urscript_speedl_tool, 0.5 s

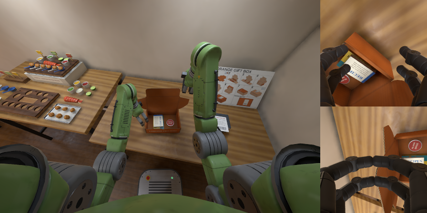R 150 426 441, -1 92 39, -17 39 -91, 0, tips 18 -6 130, 18 5 130, -18 7 131, -18 -5 131. L -134 623 348, 10 100 0, -67 6 74, 81, tips 18 48 147, 18 -49 146, -18 -48 147, -18 49 147. Base. Head 0 54. Camera 1612, 0 81 58, 100 0 0

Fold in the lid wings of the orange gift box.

speedl(in_tool([-0.152, -0.003, -0.001, -0.23, 0.02, -0.30]), a=5) # right
rq_move(254) # right
set_thumb([0.000, -0.007, 0.005]) # right
set_index([0.000, 0.013, 0.007]) # right
set_middle([0.000, 0.014, 0.007]) # right
set_ring([0.000, -0.014, 0.009]) # right
speedl(in_tool([0.039, 0.098, -0.048, 0.07, -0.12, 0.70]), a=5) # left
rq_move(90) # left
set_thumb([0.000, 0.000, 0.000]) # left
set_index([0.000, 0.000, 0.000]) # left
set_middle([0.000, 0.000, 0.000]) # left
set_ring([0.000, 0.000, 0.000]) # left
set_base([0.000, 0.000, 0.000])
set_head([0.00, 0.00])
